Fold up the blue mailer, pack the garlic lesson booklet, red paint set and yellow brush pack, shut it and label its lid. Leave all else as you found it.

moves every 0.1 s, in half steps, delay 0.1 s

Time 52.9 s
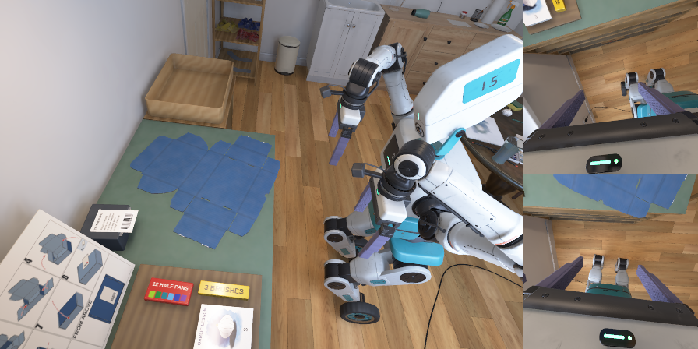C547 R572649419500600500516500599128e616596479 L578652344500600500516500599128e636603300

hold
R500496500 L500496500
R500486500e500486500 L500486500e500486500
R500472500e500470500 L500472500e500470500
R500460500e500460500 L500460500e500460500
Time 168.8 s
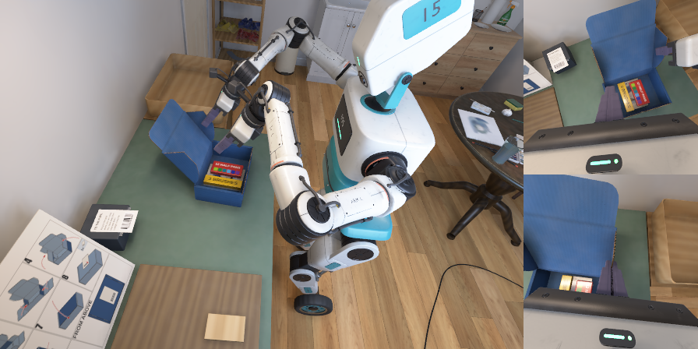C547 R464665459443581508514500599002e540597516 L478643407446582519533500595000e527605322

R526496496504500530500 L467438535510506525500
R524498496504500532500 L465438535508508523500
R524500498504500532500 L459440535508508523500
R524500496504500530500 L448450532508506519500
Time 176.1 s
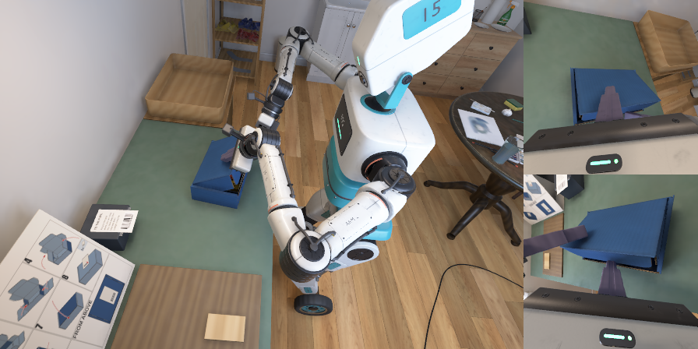C547 R503679427464582455517553583000e544612530 L485668417459577549518455587000e531626312

R506518500 L520524496
R514506501 L518528497
R519492511 L516534497
R522484520 L512538497
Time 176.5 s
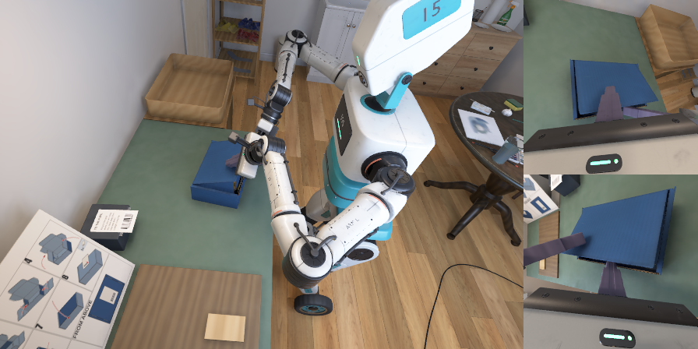C547 R505683428464582455517553583000e545613531 L489674416459577549518455587000e533629310

R524480526 L508538497
R526482524 L506536500
R524482524 L504532500
R522484524 L502524500
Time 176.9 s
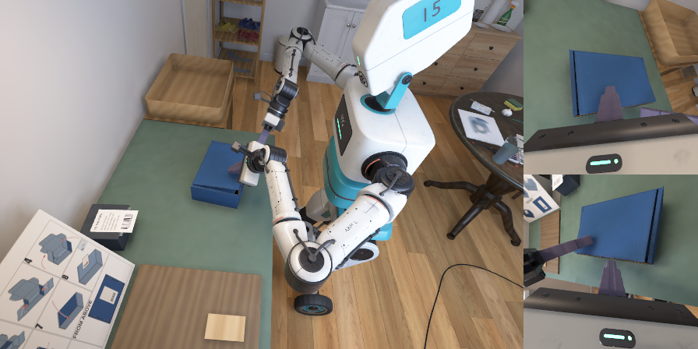C547 R510678433464582455517553583000e551612537 L490682416459577549518455587000e533633309

R515490515 L500512500
L500506500
R500500500
hold
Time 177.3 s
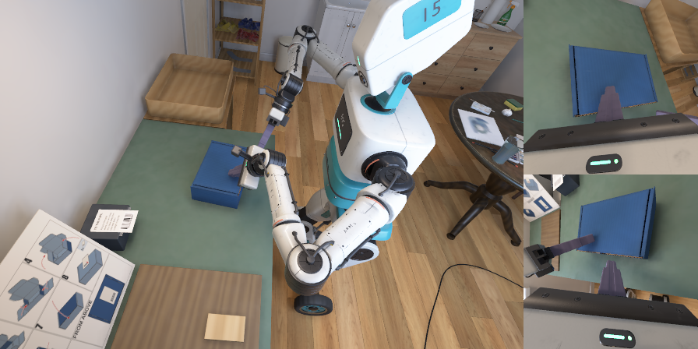C547 R513677435464582455517553583000e553612539 L490684416459577549518455587000e534634309

R496498502 L498494498500500500526
R477496512504498498500 L491462491494502504500e498472498
R454494522508498495500e498488494 L480432479487506511500e498454502
R444494526508498495500e495486492 L465444467476512522500e498458500
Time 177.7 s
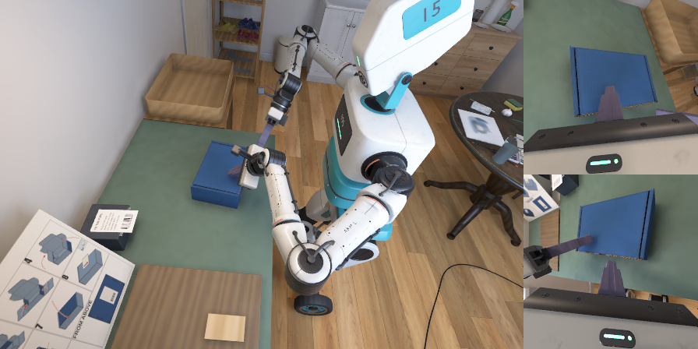C547 R509676437465583456517551584000e553611538 L489679414457577547520458588000e533628309

R444496526508498495500 L450472454466518529500
R444496526510498495500 L444488448462520531500
R444494528510498495500 L442490448462520533500
R446494528508498495500 L442490448462520533500
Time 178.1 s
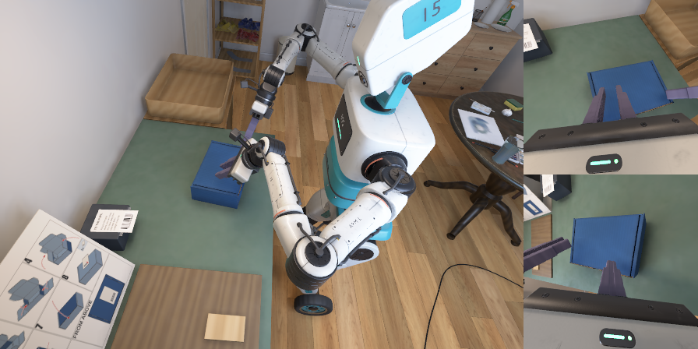C547 R497675443470587461517545588000e551609536 L478673404446577534539487591026e534624309

R446494526508498495500 L442490448462520533500
R444494526510500495500 L442490448462520533500
R444496526510500495500 L444490448462520533500
R444494526508498495500e480494475 L444488450462520533500e513494489
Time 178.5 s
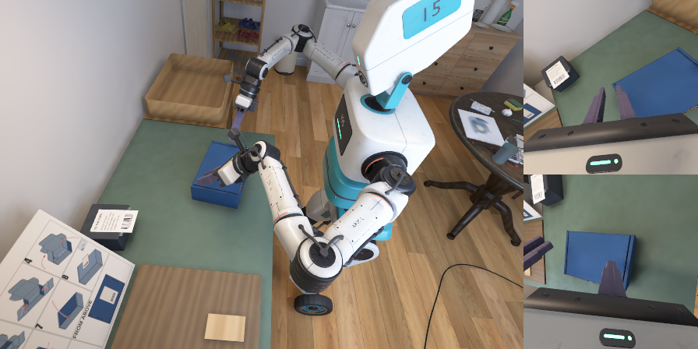C547 R484673449474591467518539590000e547610532 L465671393432570523552523582026e536623306

R448494526508498495500 L444490452462520533500e515496485
R467496517 L444494452462520533500e515506485
L446502452462520533500e517512483
L448512450462520533500e519516483
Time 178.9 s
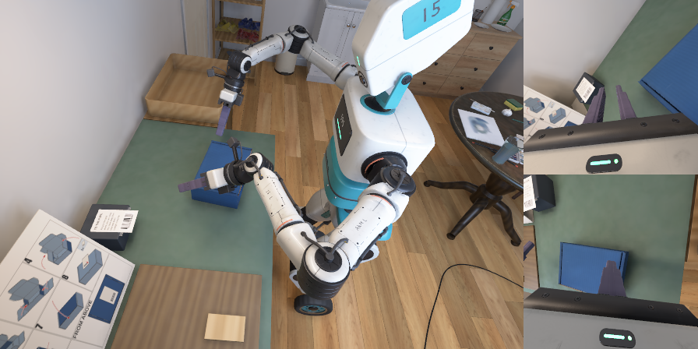C547 R476673454477593470518534592000e544608528 L453669383419556516553558562026e539623303

L450522452462520533500e517522483
Re500502500 L450526452463520535500e519526485
L452526454463522535500
L454526453462520533500
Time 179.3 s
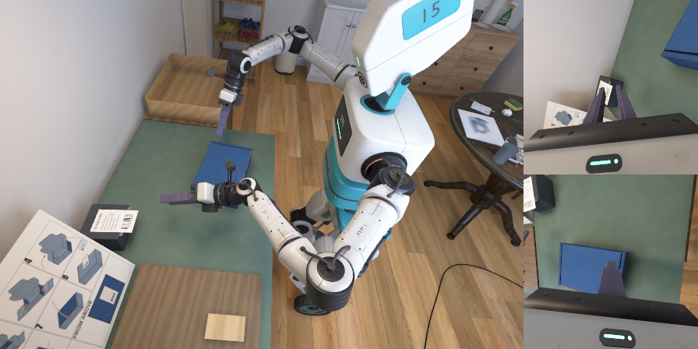C547 R476673454477592470518534592000e544609528 L442674372409539516542584534026e543629300

L454530455464520531500
L449542464468518529500
L450548474474514522500
L469532488487508513500
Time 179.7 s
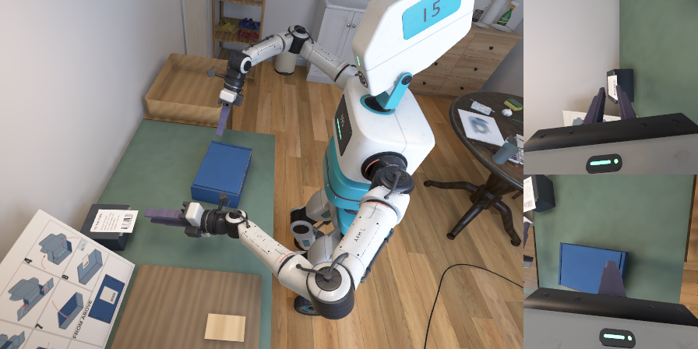C547 R476673454477592470518534592000e544609528 L431682363405523522524597505026e543637301

L490510497496502504500
L500498500
hold
L496500500
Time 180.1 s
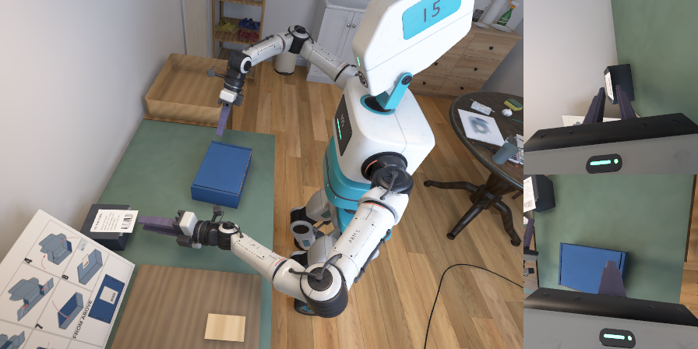C547 R476673454477592470518534592000e544609528 L428685362405520523521598500026e543638301

L474506504
L452512508
L453512510
L468508506e480504522
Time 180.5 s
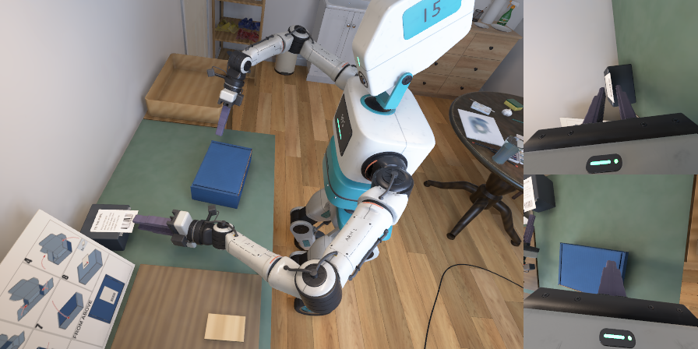C547 R476673454477592470518534592000e544609528 L421686363405520523521598501026e538641306

L486502503e489498511
Le498500502
hold
hold
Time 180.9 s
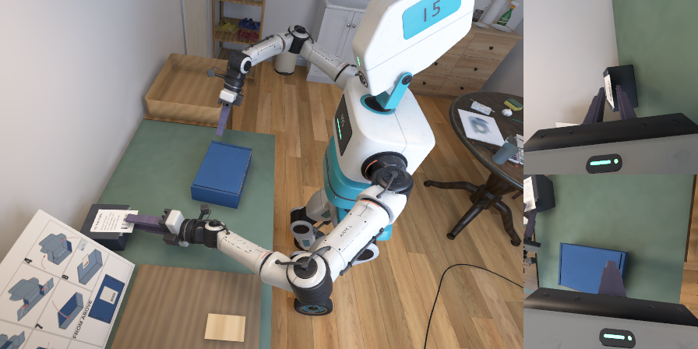C547 R476673454477592470518534592000e544609528 L419687364405520523521598501026e537641308

L500500500500500500474
hold
hold
hold
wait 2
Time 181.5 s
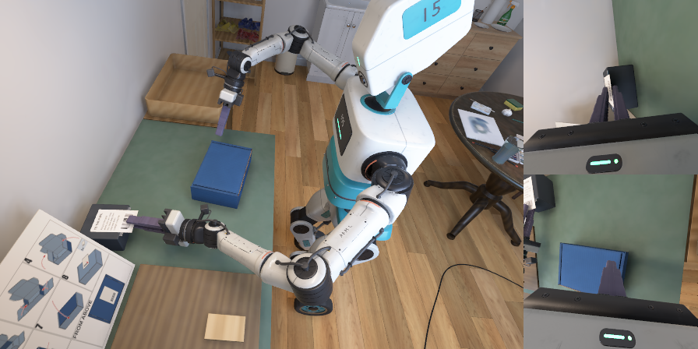C547 R476673454476592470518534592000e544609528 L419685364405519523520598501000e537641307

L502510500
L506496500
L510480499
L518458501
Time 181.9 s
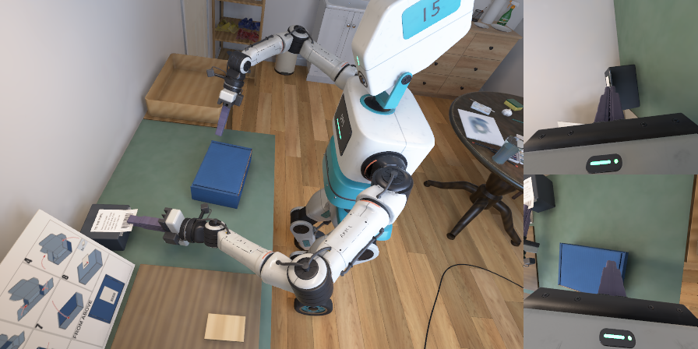C547 R476673454477593470518534592000e544609528 L420684364405520523521598501000e538639306

L522446504e513462481
L535444515500502500500e516460479
L552448530500504500500e520468478
L564468551500506500500e513482487
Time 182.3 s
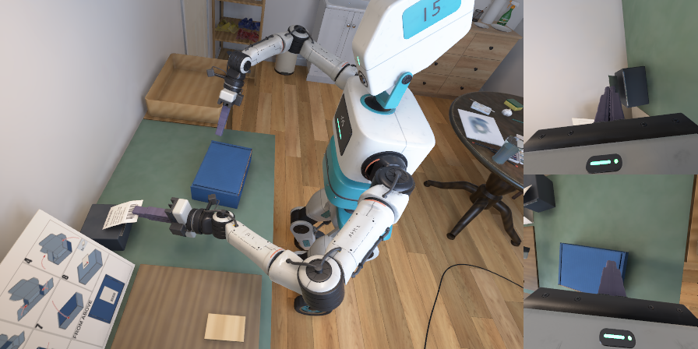C547 R476673454477592470518534592000e544609528 L428672368405520524521598500000e541631302

L567488565500506500500e502492498
L568500571500506500500
L568500573500506502500
L570502573500508500500
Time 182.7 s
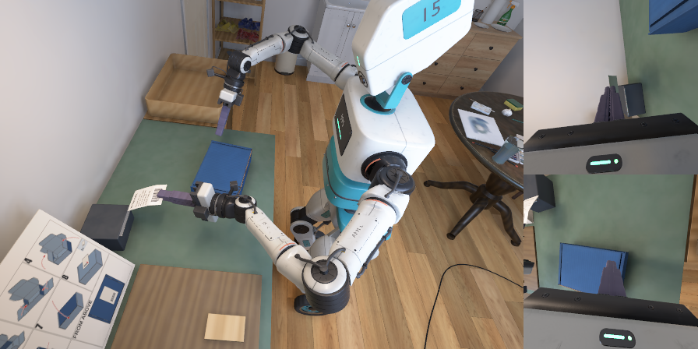C547 R476673454477592470518534592000e544609528 L443671382406520528521598499000e541631302

L570502573500508500500
L568502571500508500500e479508520
L568502571500506500500e474508524
L568500571500506500500e470514532
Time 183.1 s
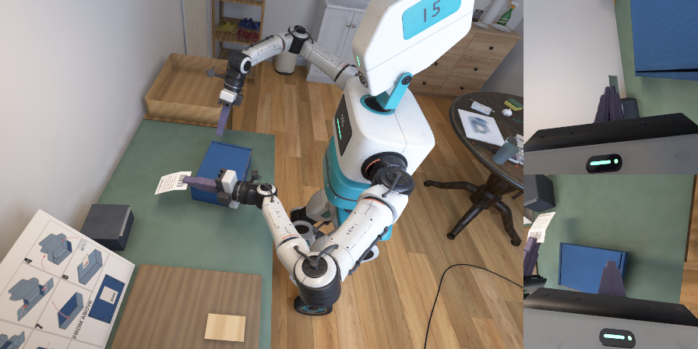C547 R476673454477593470518534592000e544609528 L459671398408520533521598498000e537633306

L570500573502508500500e467514541
L570502573502508500500
L570502573500508500500
L570502571500506500500
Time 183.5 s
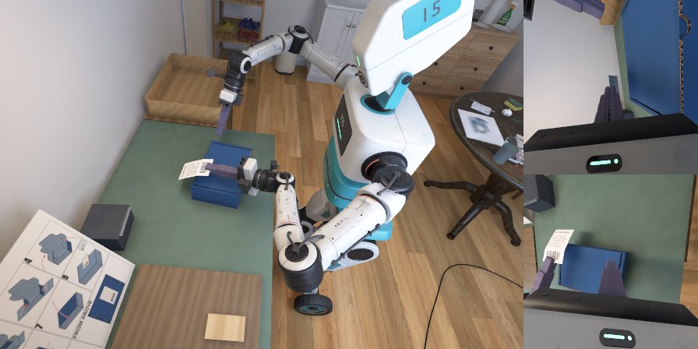C547 R476673454477593470518534592000e544609528 L474671414410520538521598497000e529638315

L568500571500506500500e463528567
L568500573500508500500e466528575
L565502567e468528575
L541500541500504500500
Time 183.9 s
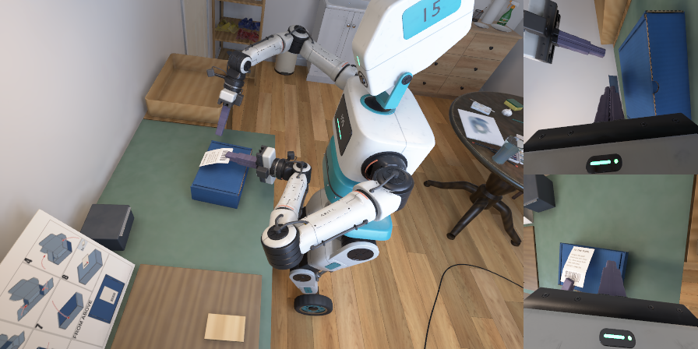C547 R476673454477593470518534592000e544609528 L489671429412520542521598496000e522644331

hold
hold
hold
hold
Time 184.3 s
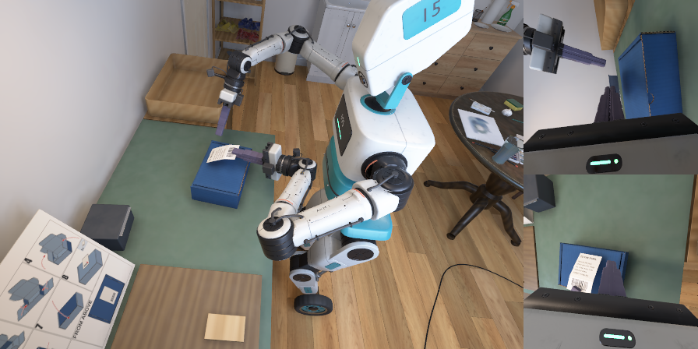C547 R476673454477592470518534592000e544609528 L491671430412520543521598496000e521645333

hold
R496504474 L508522499
R492508448 L516542497
R489510437 L516542497
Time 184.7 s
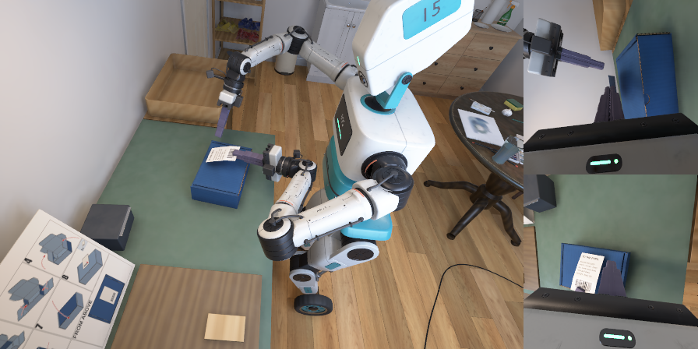C547 R475674448477593470518534592000e541609524 L493676430412520543521598496000e522648333

R489510437 L512532497
R491512438e474496454 L510526499
R490516443500498502500 L506518500
R493528456
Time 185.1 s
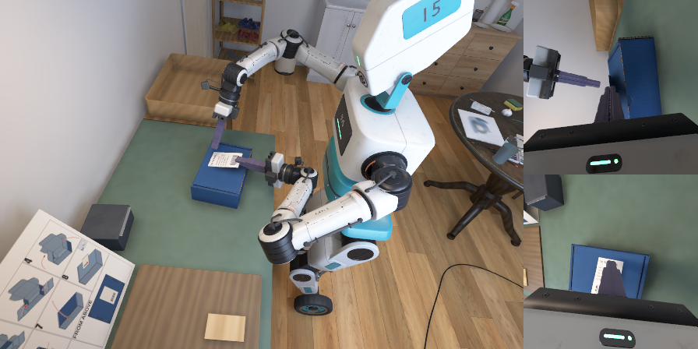C547 R473676435477593470518534592000e535609514 L495682430412520543521598496000e523652334

R496544474
R497544488 L500500500
R500534498
R500518500
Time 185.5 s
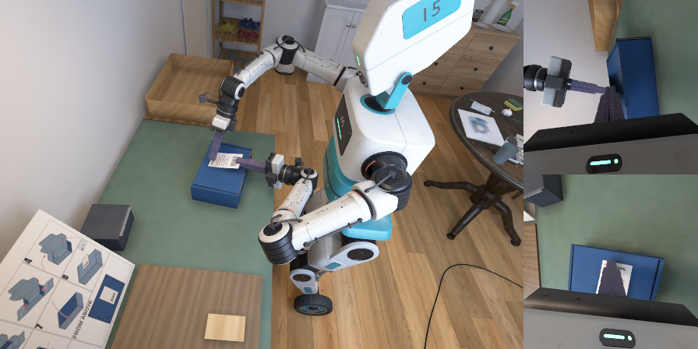C547 R472685431477593470517534592000e533613511 L495682430412520543521598496000e524652334

hold
L500500500
hold
L500500500500500500510
L500500500500500500509
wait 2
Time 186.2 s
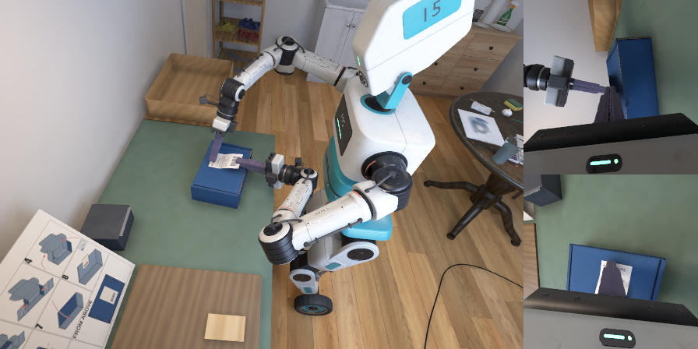C547 R472685431476592470517534592000e533614511 L495682430412520543521598496000e524652334

hold
hold
L502500498500502500500
L515500485500514500500e511478457
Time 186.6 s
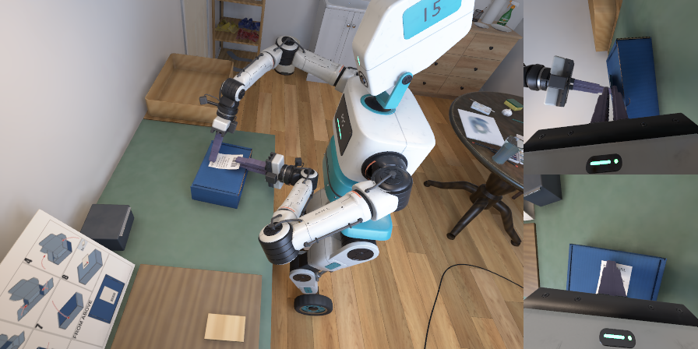C547 R472685431476592470517534592000e533614511 L495682430412520543521598496008e524652333

L528500472500530500500e527452414
L519500464500536500500e544436390
R502502500 L505498465500538500500
R508490499 L497496466502538500500e584450387
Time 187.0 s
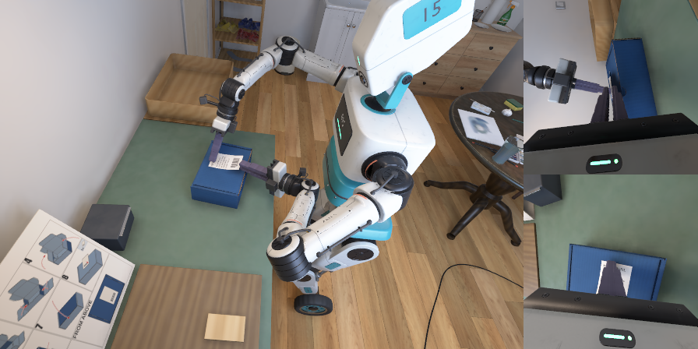C547 R472685431476592470517534592000e533614511 L499682424423520561519598492008e532640312

R518478497 L497494460502538500500e600464396
R534480493 L492486450500534500500e600466416
R548492492 L484478445500530500500e591468435
R542502495 L484480449500522500500e575480454
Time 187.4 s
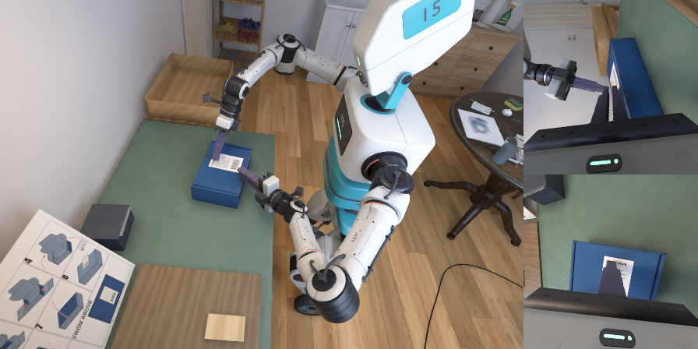C547 R477682430476592470517534592000e534610514 L497679414442519579516598488008e553632293

R520508496 L487486459498514500500e554496474
R504510500 L490488473500508500500e535500483
R500512500 L488488475500506500500e527498488
R500512500 L486486473500506500500e523494490
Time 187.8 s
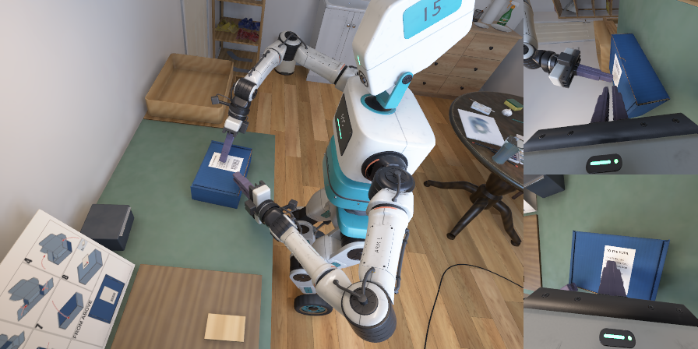C547 R482684430476592470517534592000e535611514 L494676406450520584515598486008e562632289

R500510500 L486488471500506500500
R502508500 L488486471500506500500
R506496500 L485480465500508500500
R510488499 L483476457500512500500
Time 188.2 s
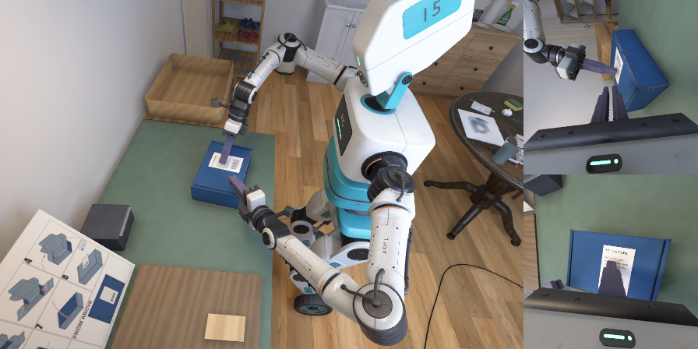C547 R482685430476592470517534592000e534611514 L491673399453520586514598485008e565626287

R510482497e504484500 L482476453500512498500e512478497
R522486496e506482504 L485484463500510498500
R547492490e509484509 L493494483
R548506492e507492510
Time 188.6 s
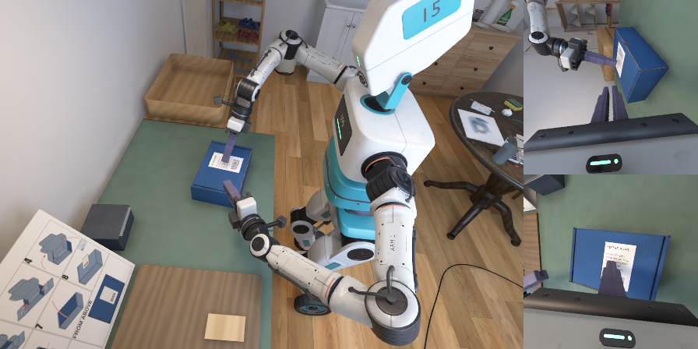C547 R486682429476592470517534592000e536608516 L487668390460520590513598484008e567622287

R526522496
R506506500
R500466500
R500450500
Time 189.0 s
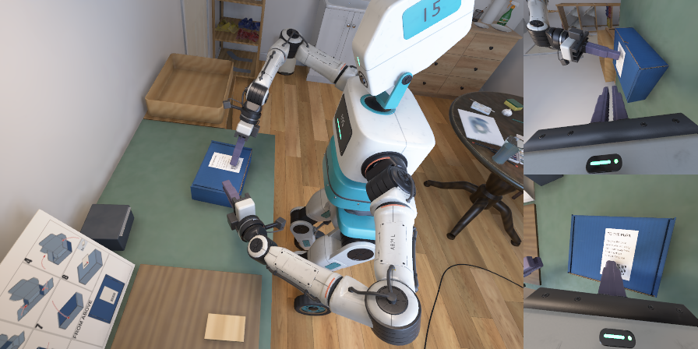C547 R491683428476592470517534592000e537607516 L487668390460520590513598484008e566622287

R500472500
hold
hold
hold
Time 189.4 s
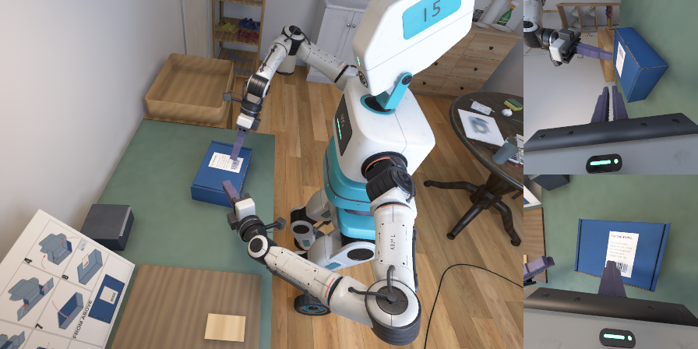C547 R491678428476592470517534592000e537606516 L487668390460520590513598484008e566622287

R513486535504500500540 L499492490504500502540
R523470570508500497540e536478547 L496486480508500503540
R528462582508500497540 L496482478510500505540
R530464582510500497540 L496482478510498505540
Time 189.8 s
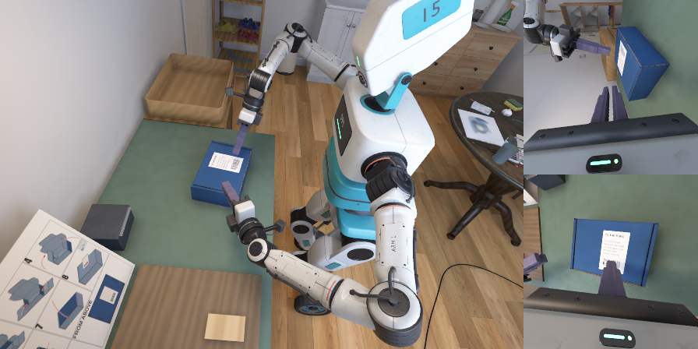C547 R494673438477594473518531593006e543602525 L487666388460516590511599488019e569624286

R530464582510500497540 L496484478510498505540
R530464582510500497540 L496484478510500505532
R530464582510500497523e552488544 L494484478510500505500
R528464582510500497500e553488542 L494482478510500503500
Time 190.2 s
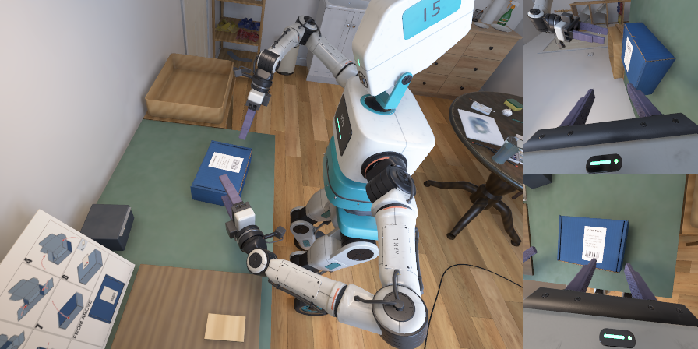C547 R501665455478595480518525595080e555600536 L486663383459507591508600496080e571625286

R529464584510500497500e553494540 L496482478508500503500
R528466578510500497500 L496484478508498505500
R518480549 L497492486
R505494516504500498500 L500498496
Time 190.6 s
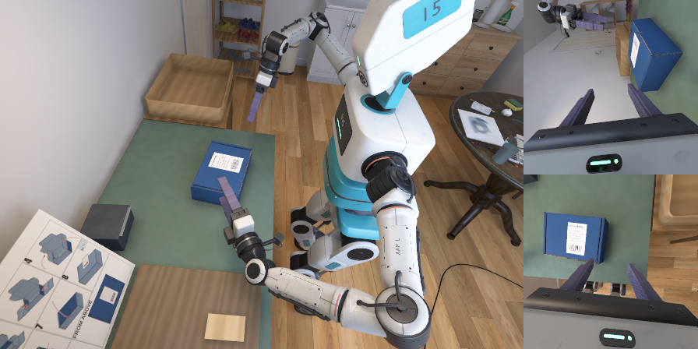C547 R507658472479597485518519596080e565600543 L485659378458500591504600502080e572625285

hold
hold
hold
hold
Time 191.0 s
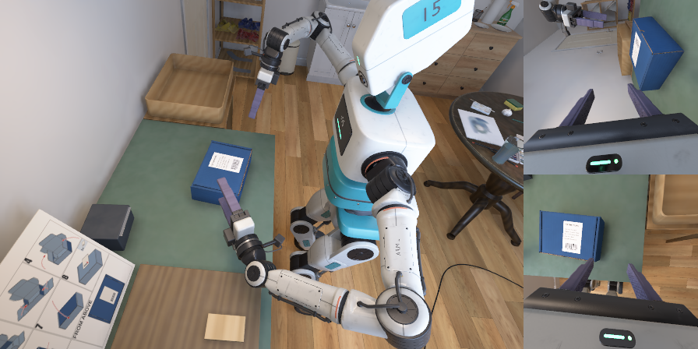C547 R507658473480597486518517597080e564600543 L485659378458500591504600503080e572625285

R500500500
hold
hold
hold
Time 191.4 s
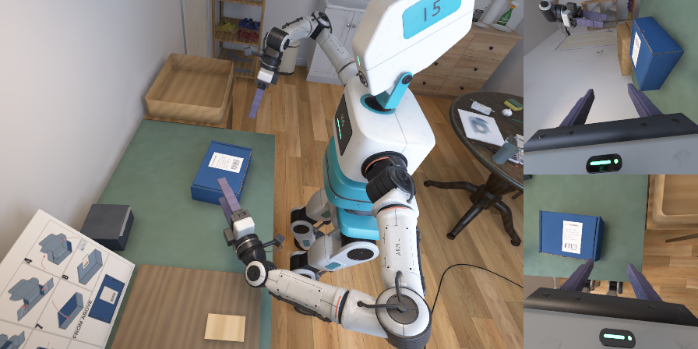C547 R507658473480597487518517597080e564600543 L485659378458500591504600503080e572625285

hold
hold
hold
hold
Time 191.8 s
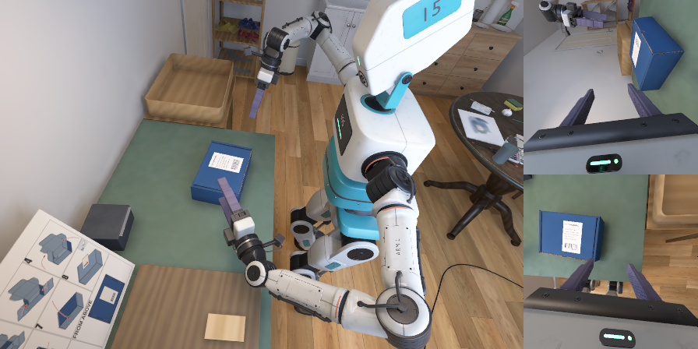C547 R507658473480597487518517597080e564600543 L485659378458500591504600503080e572625285

done
